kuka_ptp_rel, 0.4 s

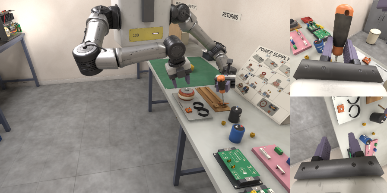R joints 74 24 -78 104 -96 80 -88, 474 5 1064, -6 33 -94, 26 92 30, 46. L joints 14 50 -33 106 -40 19 -104, 517 213 1014, 61 -79 -1, -78 -59 -21, 29. Torso joints 503. Base. Camera 1084 -417 1429, -79 32 -52, 38 93 0

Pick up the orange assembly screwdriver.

R: PTP_REL {A1 3.60, A2 -14.79, A3 0.97, A4 -18.06, A5 2.88, A6 -1.65, A7 -40.27}
L: GRIP(14.4)
